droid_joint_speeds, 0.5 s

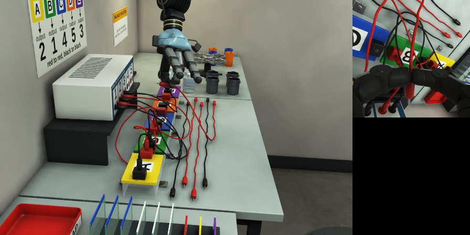R joints -31 45 -26 97 -127 -62 17, 691 275 194, -19 42 -89, -73 55 41, 0, tips 0 -13 156, 30 121 160, 0 9 158, -30 127 155. Torso joints 579. Base. Camera 215 1235 550, 39 -83 -39, -90 -44 2

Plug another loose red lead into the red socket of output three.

[0.36, 0.39, 0.01, -0.52, 0.30, -0.35, 0.57, 1.00, 0.000, 0.000, 0.000, 0.000, 0.000, 0.000, 0.000, 0.000, 0.000, 0.000, 0.000, 0.000, 0.000, 0.000, 0.000, 0.000]
